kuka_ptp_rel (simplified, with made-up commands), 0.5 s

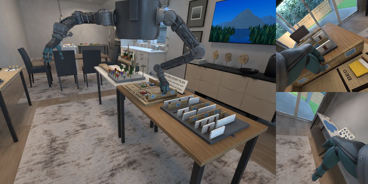R joints 78 110 -96 128 -115 40 -151, 391 -471 1207, 0 0 -100, 100 -1 0, 96, tips 15 -12 123, 21 106 124, 4 106 125, -13 107 122. L joints -11 51 -94 115 -38 -98 148, 24 247 903, 3 2 -100, -71 -70 -3, 3, tips 14 -37 124, 24 -54 125, 5 -55 125, -10 -43 56. Torso joints 617. Base. Camera 1198 328 1366, -90 -24 -37, -26 97 2

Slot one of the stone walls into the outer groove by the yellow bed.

R: PTP_REL {A1 -0.01, A2 0.01, A3 -0.05, A4 0.07, A5 -0.08, A6 -0.02, A7 0.10}
L: PTP_REL {A1 -0.04, A2 -0.87, A3 0.48, A4 -1.89, A5 0.83, A6 0.86, A7 -0.12}
L: GRIP(0.3)
